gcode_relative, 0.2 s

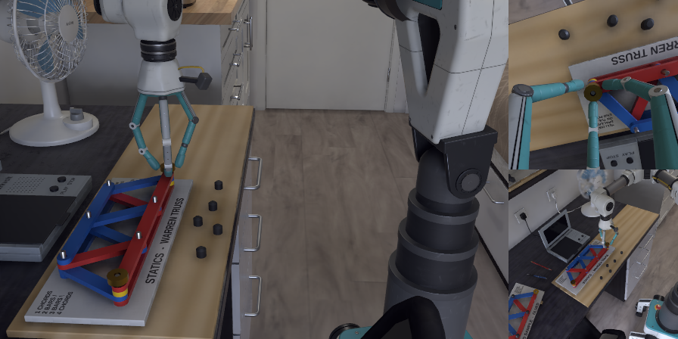R 485 -152 70, 0 0 -100, 86 51 1, 32, tips 0 -23 199, 19 11 199, -19 11 199. Base. Camera 495 778 513, -16 -88 -44, -98 19 0

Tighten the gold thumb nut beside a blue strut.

G91 G1 X0.0 Y0.0 Z0.0 A0.1 B0.0 C-1.4 S24.6
M100 (thumb) 0.0 4.0 0.0
M100 (index) -3.4 -2.1 -0.1
M100 (middle) 4.0 -2.1 0.1
